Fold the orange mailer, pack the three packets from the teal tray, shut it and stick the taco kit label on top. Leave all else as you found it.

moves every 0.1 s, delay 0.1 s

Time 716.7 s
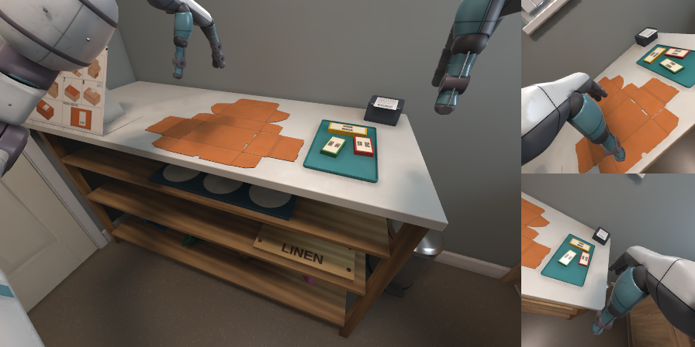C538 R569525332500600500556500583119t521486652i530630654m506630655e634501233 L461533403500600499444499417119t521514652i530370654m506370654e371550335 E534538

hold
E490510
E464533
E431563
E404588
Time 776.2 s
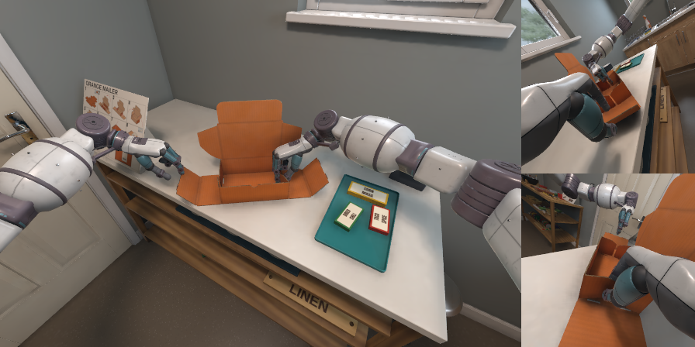C542 R519637394480594474402480503000t521548653i526566655m509556576e611577318 L425626389540592504409540493018t522469653i523415655m509446592e364597281 E498542

L507509501t500496500i501506500
L509512502t499496500i500505500
L510513503i500505500
L511515503t499496500i500505500
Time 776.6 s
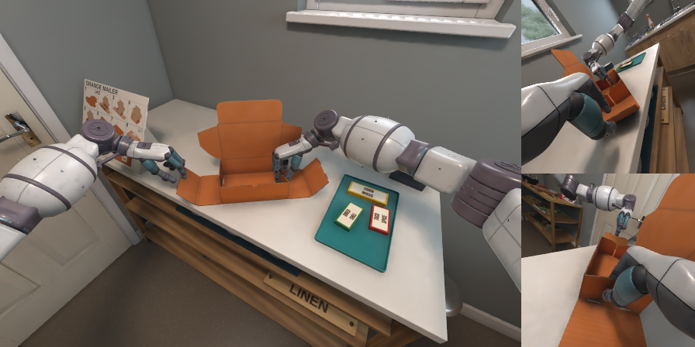C542 R519637395480594474402480503000t521548653i526566655m509556576e611577318 L428630388540591504409540491009t522464653i524422655m509446592e364599280 E498542

L511514503t500496500i501506500
L507510503t501496500i501506500
Lt501496500i501506500
Lt500496500i500506500
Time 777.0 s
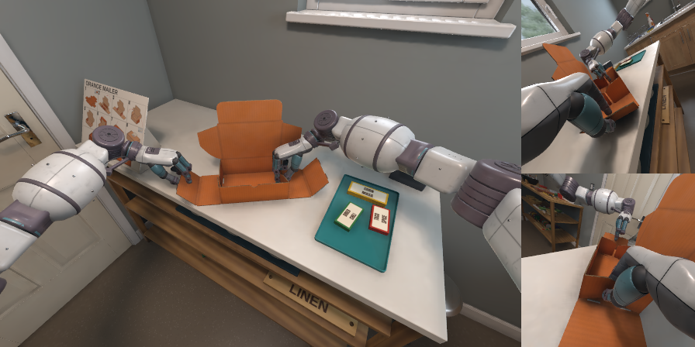C542 R518637394480594474402480503000t521548653i526566655m509556576e611577318 L433635389540591504409540491002t521460653i524429655m509446592e367602281 E498542

Lt500496500i501505500
Lt500495500
Lt500499500
Lt500496498i500507498m500500499
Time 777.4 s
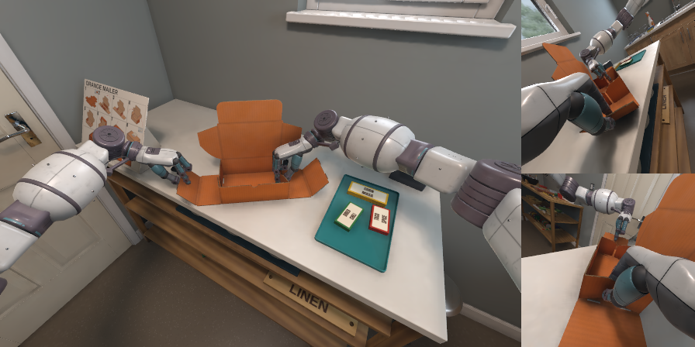C542 R519637395480594474402480503000t521548653i526566655m509556576e611577318 L433635389540591504409540491000t522456653i525433656m509446592e367602281 E498542

Lt501492497i502511496m500500496
Lt501488496i502513495
L501500502m500500496
L504493502500500503500m500500496e496492501
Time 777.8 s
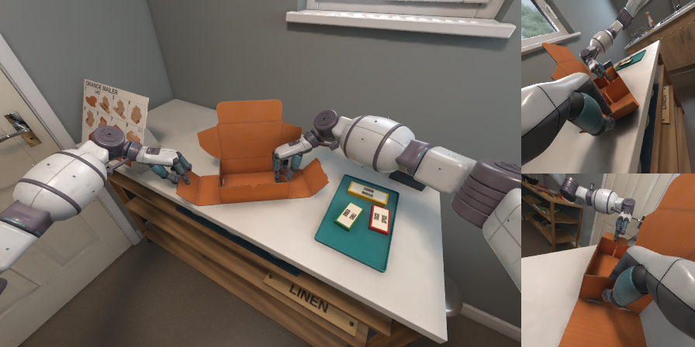C542 R518637394480594474402480503000t521548653i526566655m509556576e611577318 L433635389540591504409541491000t522455653i525436655m509446589e367602281 E498542

L508485502500500506500m500500496e494486505
L513477503499500509500m500500496
L519474504498500511500
L527470505499500513500i502512496m500500496
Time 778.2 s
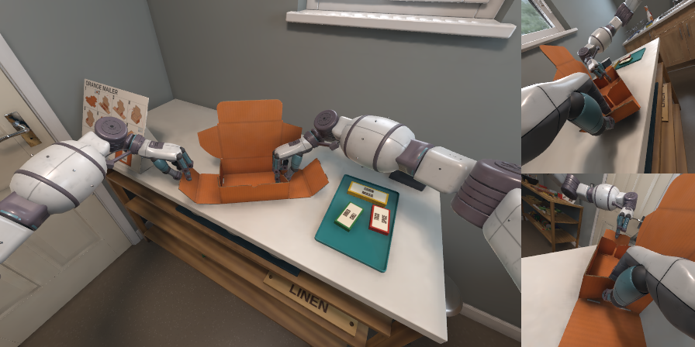C542 R519637394480594474402480503000t521548653i526566655m509556576e612577318 L436629389533594503406533491000t521454653i525435655m509446585e365597283 E498542

L533470505499500515500
L539473506498500515500
L543478506498500515500m500499498
L546486507498500514500e525480532
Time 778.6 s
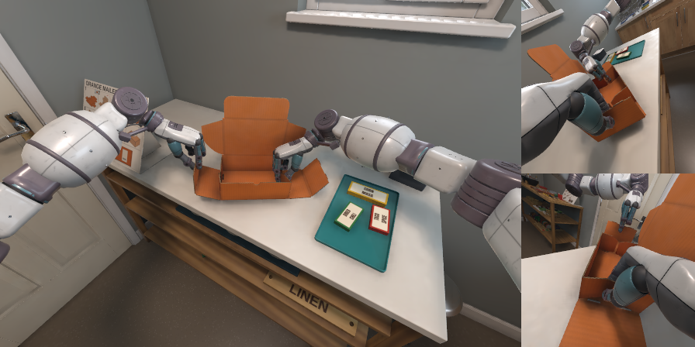C542 R519637395480594474402480503000t521548653i526566655m509556577e611577318 L448616391512599501401512490000t521454653i525436655m509446581e370588294 E498542

L546491507498500513500
L541496506499500512500
L534501505499500510500
L527504504499500507500
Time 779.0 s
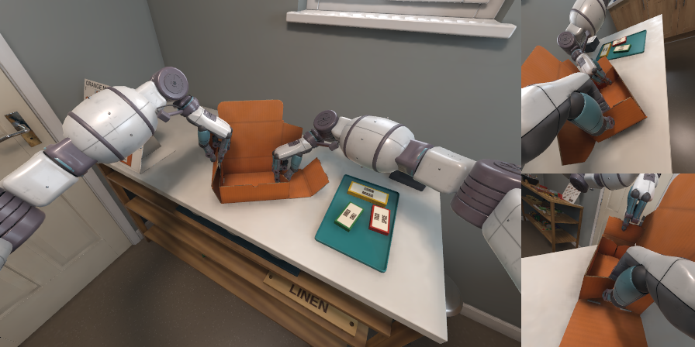C542 R518638394480594474402480503000t520548652i526566655m509556577e611577318 L466611392491600499401491490000t521454653i525436655m509445579e382580307 E498542

L521505504499500505500
L513505503500501503500
L505503502
R501509500
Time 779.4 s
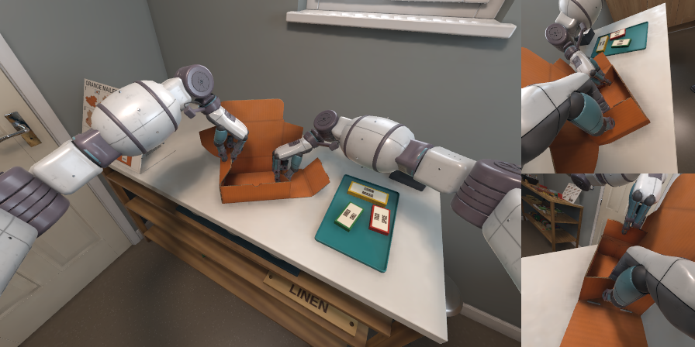C542 R519638394480594474402480503000t520548652i526566655m509556576e611577318 L474612393480598498402480490000t521456653i525436655m509445579e389578313 E498542

hold
L499502501500500497500t501491498i501508498m500499499
L486501500500500493500t500497499i500503499m500500499
L472500498500500488500t500501500i500501500m500501500
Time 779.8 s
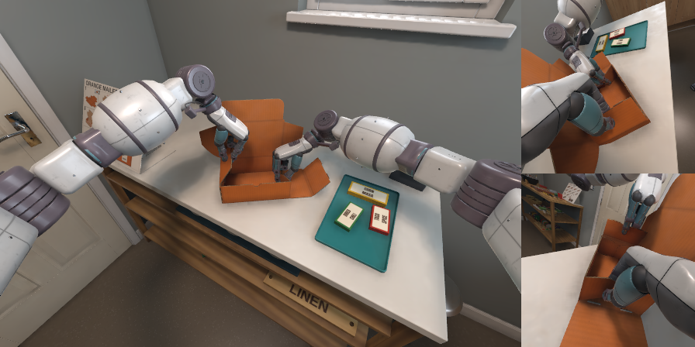C542 R519638394480594474402480503000t520548652i526566655m509556577e611577318 L474612393481598499402481490000t521456653i525436655m509445579e389578313 E498542

L466500498501500486500i500499500m500501501e469510475
L468501498501500487500i499496501
L474498499501500488500t500500499i499494501
L479497500500501490500t500502499i499494500
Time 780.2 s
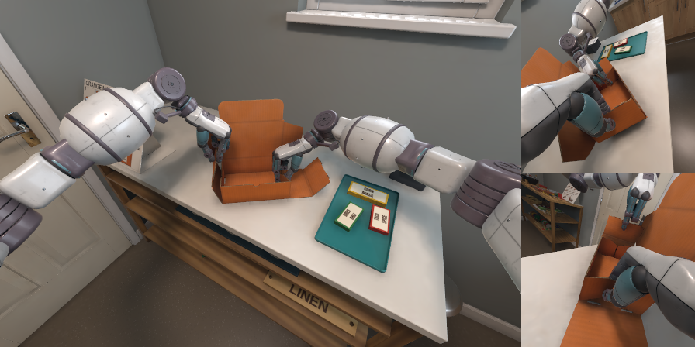C542 R519638394480594474402480503000t520548652i526566655m509556577e612577318 L463611392498600500401498489000t521459653i525437655m509445579e378582303 E498542

L481496500500501491500t500506500i498487501m500500504
L481497499500500490500t500509501i498484501m500500507
L477498498501500489500t500511501i498484500m500500507
L474498498501500487500t500511500i498485499m500500508
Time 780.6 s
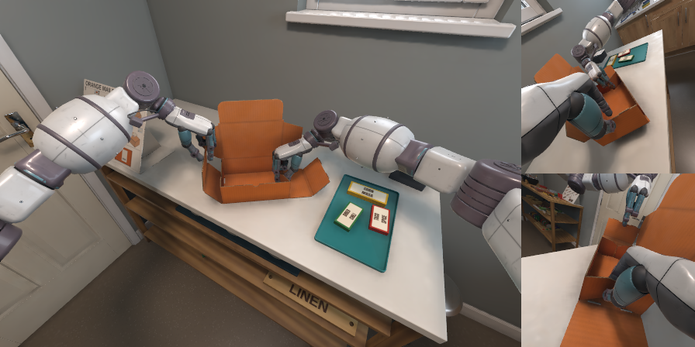C542 R518638394480594474402480503000t520548652i526566655m509556577e611577318 L454609391513599501401513490007t521463653i524426656m509446583e372585297 E498542

L471498498501500486500t500512500i499488499m500500506
L471500497501500486500t500512500i499488499m500501504
L481501498500500490500t500512500i499489499m500500502
Lt500507500m500500502
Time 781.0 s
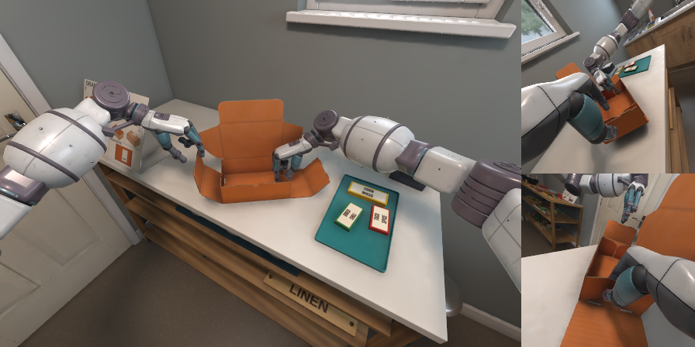C542 R519638394480594474402480503000t520548652i526566655m509556577e611577318 L443607389533594504406533491029t521477653i522410655m509446591e366591288 E498542

L501501502500500500500t500503500
Lt500499500
L498503502500500499500t500498500
L486511501500500494500e495506491
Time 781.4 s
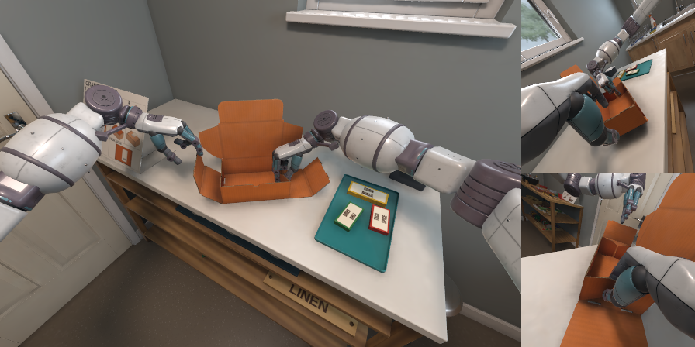C542 R518638394480594474402480503000t520548652i526566655m509556577e611577318 L442607389536593504407536491039t521484653i521403654m509446593e365592286 E498542

L475520499501500488500e494514483
L475525499501500486500
L482525500501500486500
L492528500501500486500
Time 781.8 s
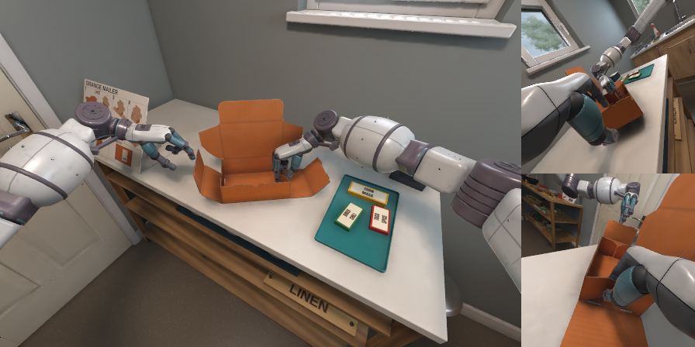C542 R519638395480594474402480503000t520548652i526566655m509556577e611577318 L434613389549587506413549491037t521482653i521402654m509446593e364597281 E498542

L500530501501500487500
L506531502501500489500
L512528503501500490500e515520499
L518516504500500492500
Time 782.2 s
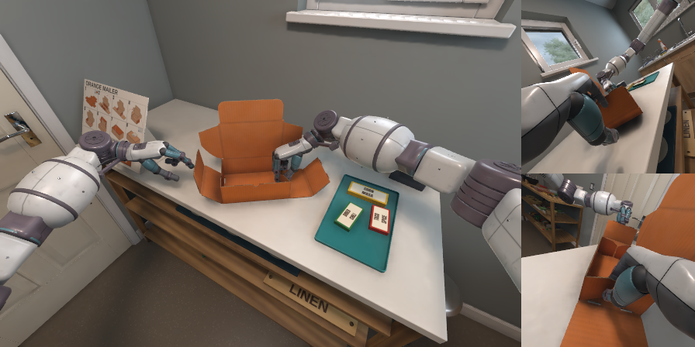C542 R519638394480594474402480503000t520548652i526566655m509556577e611577318 L434624388565575507425566492037t521482653i521402654m509446593e369608277 E498542

L523502504500500495500
L529494504500500497500
L533493505
L535496505e509503507
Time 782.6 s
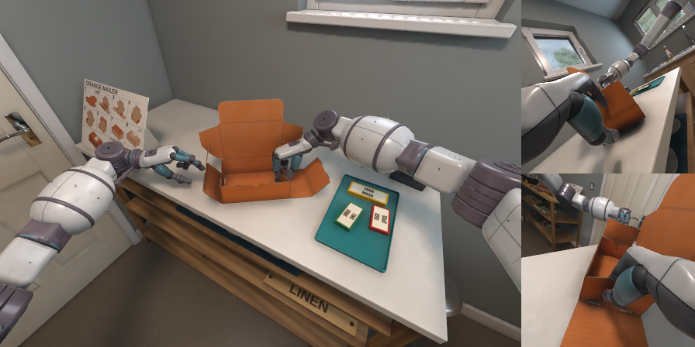C542 R519638394480594474402480503000t520548652i526566655m509556577e611577318 L444626389572569508432572493037t521482653i521403654m509446593e374613279 E498542

L534500505500500501500e508502507
L530504504500500503500i500500501
L526506504500500505500
L521506504499499507500
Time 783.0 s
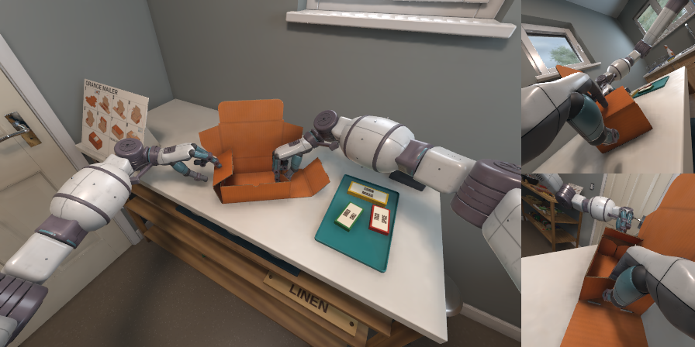C542 R519638394480594474402480503000t520548652i526566655m509556577e611577318 L458625391571570507430571493037t521482653i521403654m509446593e378614282 E498542

R501508500 L517507503499499510500
R501506500 L516506503499500513500
R501505500 L516504503498500515500
L515501503498500516500e495478514
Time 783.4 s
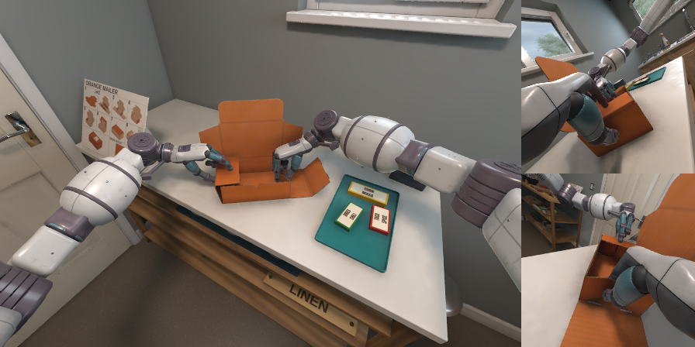C542 R519638394480594474402480503000t520548652i526566655m509556577e611577318 L466628391560580506421560492037t521482653i521403655m509446593e379611285 E498542

L512500502498500516500i500500499
L509501502499500515500
L508502502499500515500t501498500
L507502502499500515500
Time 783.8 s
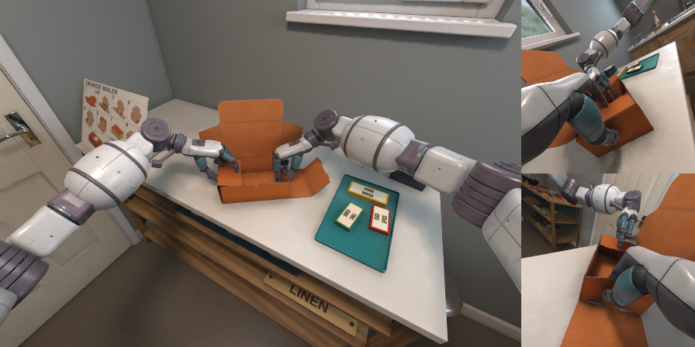C542 R519638394480594473402480503000t520548652i526566655m509556577e611576318 L470629392540592504409540490039t521484653i521403654m509446593e378603291 E498542

L506502501498500513500i500501500
R500506500 L503502501499499508500t500494499i501504500m500500498
Lt500492499i501506500m500501496
hold
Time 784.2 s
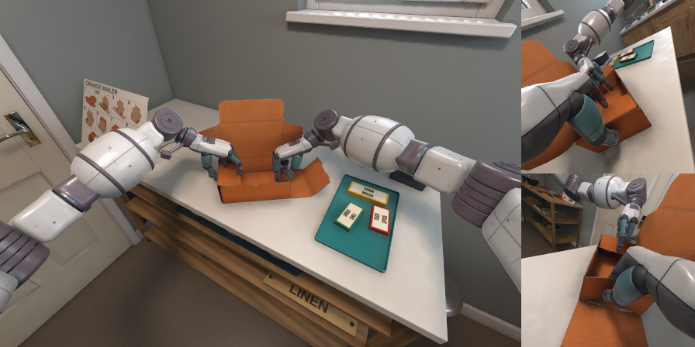C542 R519638394480594473402480503000t520548652i526566655m509556577e611576318 L471630392522597503403522489039t522485653i521404654m509446593e379597296 E498542

Lm500500496
Lt500495500i500501500m500500496
Lt500493500i500503500m500500496
Lm500499497
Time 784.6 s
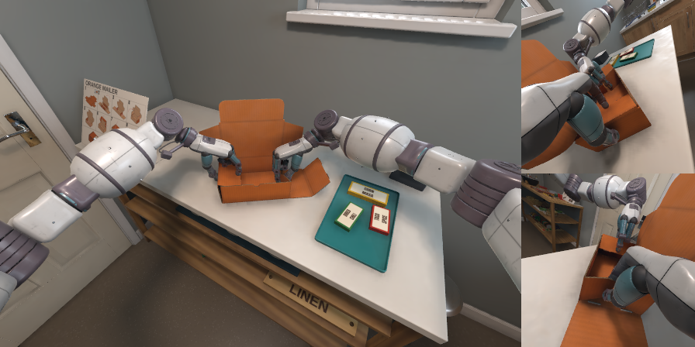C542 R519638394480594473402480503000t520548652i526566655m509556577e611577318 L471630392522597503403522489037t521483653i522406654m509446588e379597296 E498542

L501502501499501500500m500499500
hold
L500502501
L500502501m500500501
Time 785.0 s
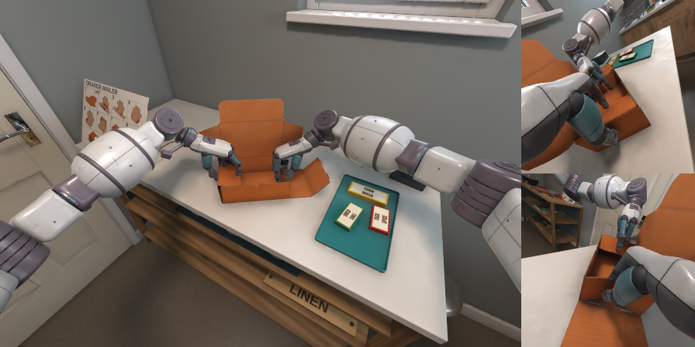C542 R519638394480594473402480503000t520548652i526566655m509556577e611577318 L471630392522598502403522490037t521483653i522406654m509445586e379597296 E498542

L500502501
L500502501
L500502501
L500503501
